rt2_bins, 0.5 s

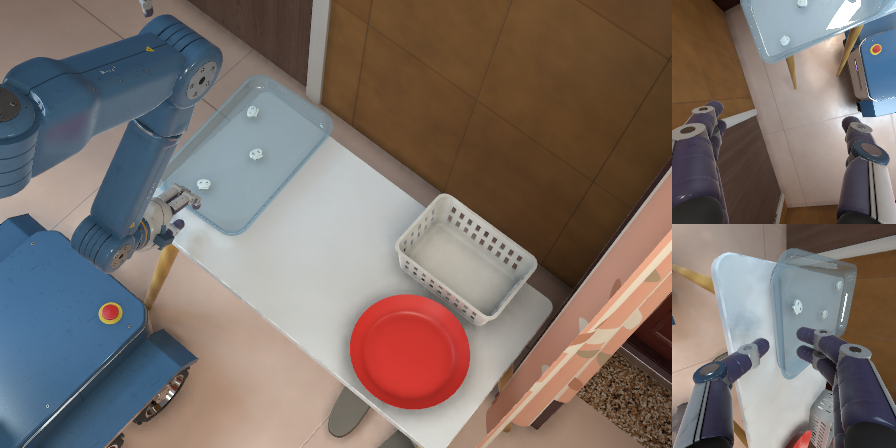R 360 -202 54, 72 5 -69, 69 5 72, 30, tips 0 -25 146, 12 22 147, -12 22 147. L 628 35 208, 9 -30 -95, -92 33 -19, 126, tips 0 75 145, 12 -74 147, -12 -74 147. Camera -133 -809 1541, 39 24 -89, 63 -77 7

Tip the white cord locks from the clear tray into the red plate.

0 144 129 108 128 128 128 237 128 134 128 128 121 128 128 121 128 128 128 128 128 128 128 0 128 128 128 128 128 128 128 128 128
